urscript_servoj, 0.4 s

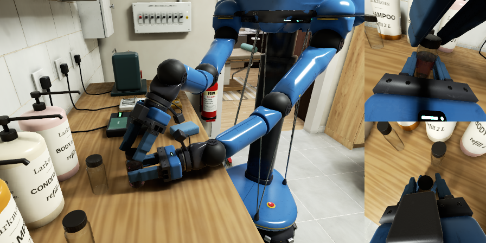R joints -14 67 45 -16 -75 23, 858 -79 105, 63 -11 -77, -17 -99 0, 51. L joints -14 54 32 88 -26 90, 862 -83 46, 76 -64 -7, -64 -76 0, 42. Torso joints 516. Camera 1172 309 423, -72 -53 -44, -59 81 -1
servoj([-0.2459, 1.1722, 0.7801, -0.2706, -1.3092, 0.3951]) # right
rq_move(116) # right
servoj([-0.2486, 0.9510, 0.5574, 1.5402, -0.4503, 1.5705]) # left
rq_move(140) # left
set_torso([0.516])

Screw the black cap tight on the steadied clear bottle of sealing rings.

servoj([-0.1350, 1.1472, 0.8361, 0.1414, -1.3090, -0.2008]) # right
servoj([-0.2485, 0.9520, 0.5553, 1.5396, -0.4509, 1.5711]) # left
rq_move(166) # left
